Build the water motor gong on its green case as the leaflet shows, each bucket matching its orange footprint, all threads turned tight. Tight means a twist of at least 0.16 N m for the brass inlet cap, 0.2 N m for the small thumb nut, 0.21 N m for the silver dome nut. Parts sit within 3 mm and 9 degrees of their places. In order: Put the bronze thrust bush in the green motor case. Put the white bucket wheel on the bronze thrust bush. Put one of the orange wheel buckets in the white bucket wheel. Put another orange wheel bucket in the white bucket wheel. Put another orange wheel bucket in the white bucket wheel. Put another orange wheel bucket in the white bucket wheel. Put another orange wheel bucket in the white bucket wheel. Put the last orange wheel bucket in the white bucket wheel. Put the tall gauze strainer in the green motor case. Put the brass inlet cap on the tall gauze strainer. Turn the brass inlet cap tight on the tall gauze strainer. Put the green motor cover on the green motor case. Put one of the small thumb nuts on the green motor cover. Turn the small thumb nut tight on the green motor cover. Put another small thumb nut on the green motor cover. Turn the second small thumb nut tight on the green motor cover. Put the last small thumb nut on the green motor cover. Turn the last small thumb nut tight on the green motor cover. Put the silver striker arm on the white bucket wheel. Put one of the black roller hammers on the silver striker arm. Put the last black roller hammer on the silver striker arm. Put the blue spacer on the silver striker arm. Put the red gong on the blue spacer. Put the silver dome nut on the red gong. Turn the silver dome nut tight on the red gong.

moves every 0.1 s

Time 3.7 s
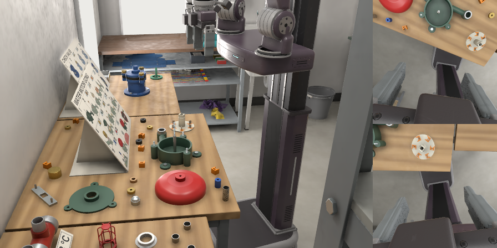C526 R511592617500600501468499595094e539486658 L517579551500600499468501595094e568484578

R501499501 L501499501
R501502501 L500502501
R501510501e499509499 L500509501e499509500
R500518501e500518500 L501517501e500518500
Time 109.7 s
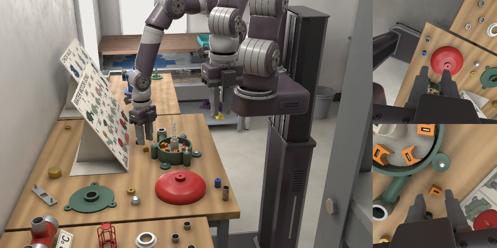C526 R466663552504600497448500414034e490545574 L526600474499600500407499463023e556498519

R499494500501458502500
R500495500501460502500
R500495500500465503500
R499495500500472502500
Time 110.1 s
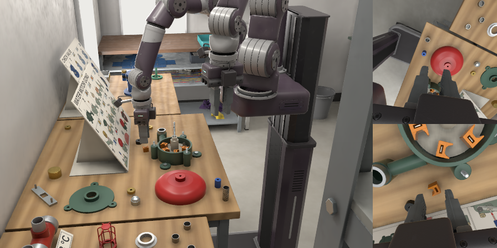C526 R466661552502600500505500400034e492544573 L526600474499600500407499463023e556498519

R499495500500479501500
R499496500500487501500
hold
hold
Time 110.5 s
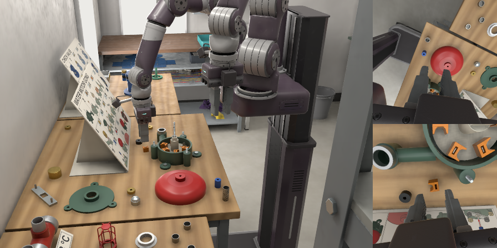C526 R465660551501600501526500404034e492543573 L526600474499600500407499463023e556498519

hold
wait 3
R501500502
hold
hold
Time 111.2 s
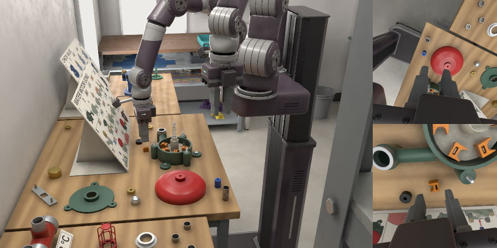C526 R465660552501600501526500403034e492543573 L526600474499600500407499463023e556498519

hold
R501505501
R501512501500499500500
R501517501
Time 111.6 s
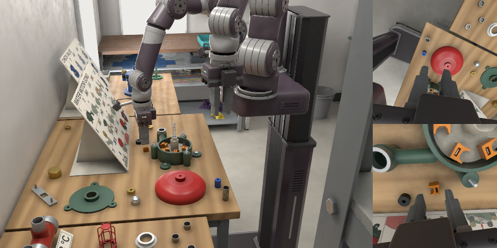C526 R465664552501600501526500404034e492545573 L526600474499600500407499463023e556498519

R501519501
R501517501500500500500
R501512501
R501505501
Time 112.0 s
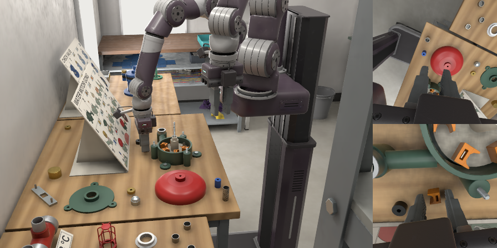C526 R465670552501600501527501404034e490551571 L526600474499600500407499463023e556498519

R501501501
hold
hold
R500499501500500500466
hold
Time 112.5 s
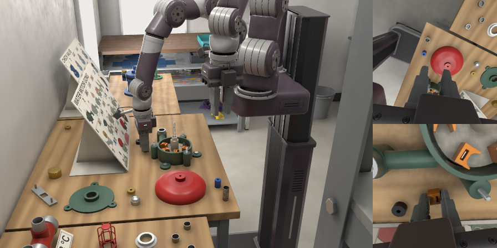C526 R465670552501600501527501404018e490551571 L526600474499600500407499463023e556498519

hold
hold
R503493503
R506482507
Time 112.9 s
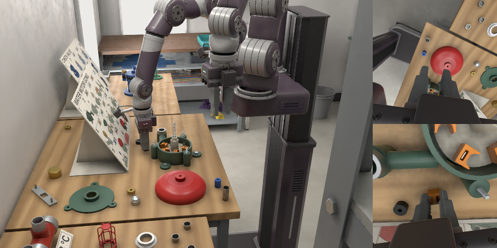C526 R466668552501600501526501404018e490550572 L526600474499600500407499463023e556498519

R513470513500497500500
R522459519500493500500
R530454520500490500500
R538453517500488499500e529451515 Le500501500
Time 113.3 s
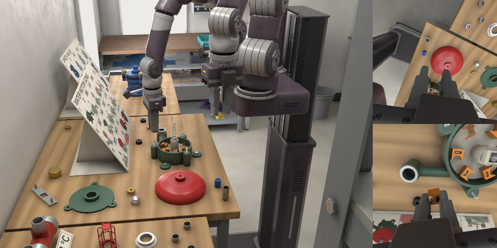C526 R476651559500600500537500407018e498534578 L526600474499600500407499463023e556498519

R543457508501487499500
R545465496501488499500
R543481485500488498500
R537500476500489498500
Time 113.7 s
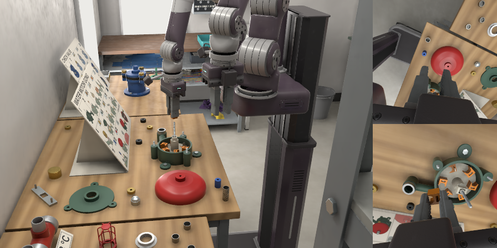C526 R493640557500600501553500415018e512519580 L527600474499600500407499463023e556499519

R527519475500491499500
R517534478499492499500
R509537486499495499500
R504531494499497500500
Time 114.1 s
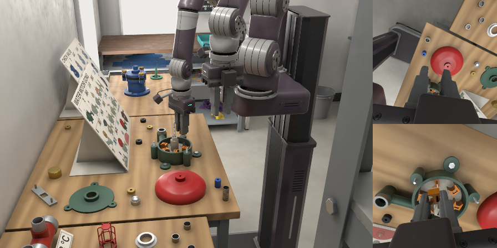C526 R500653549501600501561500420018e513529569 L526600474499600500407499463023e556499519

R501520499
hold
R501501501
hold
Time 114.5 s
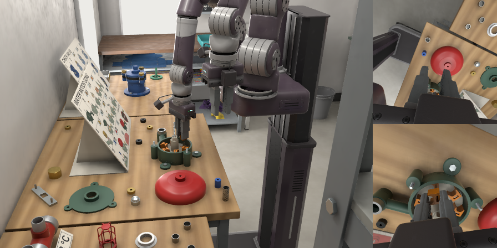C526 R500656549501600501561500421018e511533566 L526600474499600500407499463023e556499519

hold
R500505501500502500500
R499510501500503500500
R499511501
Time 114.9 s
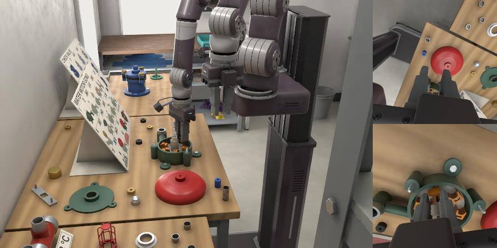C526 R500659548501600501559500420018e511535565 L526600474499600500407499463023e556499519

R500510501
R501511501
R500510501
R500506501
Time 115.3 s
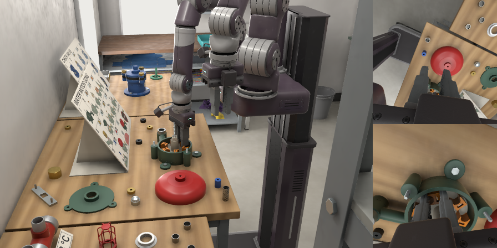C526 R500664548501600501559500419018e509539563 L526600474499600500407499463023e556499519

hold
hold
R501500501500501500510 L500499501500500500511
R501500501500501500505
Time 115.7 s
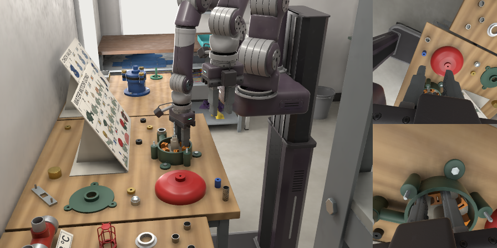C526 R500664548501600501559500419027e509539563 L526600474499600500407499463034e556499519

R500500501500500500500
R500500501
R500492502 L502504502
R501480502e502493504 L503514503e494499491
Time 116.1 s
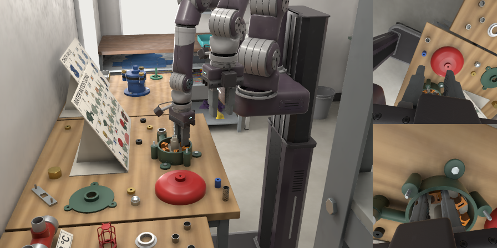C526 R500662549501600501559500419023e509538564 L527602474499600500407499463034e555499519

R500466507500504500500e508471516 L505526503500498500500
R498454516500510500500 L506539503500497500500
R497452527500519500500 L507548504499496500500
R495455537500528500500 L508553505499495500500
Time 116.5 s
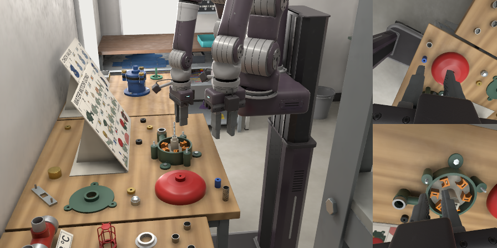C526 R499643556500600500541500409023e514523574 L529620475499600500409499459034e549502508

R494462541500536500500 L508554505499494500500
R495468541501541499500 L507554504499494500500
R495473540501543499500 L506550504499495500500
R495476540501543500500 L506544503499496500500
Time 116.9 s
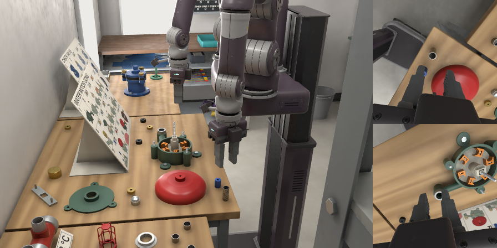C526 R496630573500600499482499402023e518511591 L532643476500600501412500452034e539515489

R495478541501544500500e509490518 L506536503e496533488
R495480542501544500500 L504525503
R494480544501545500500 L503516503
R494481544501544500500
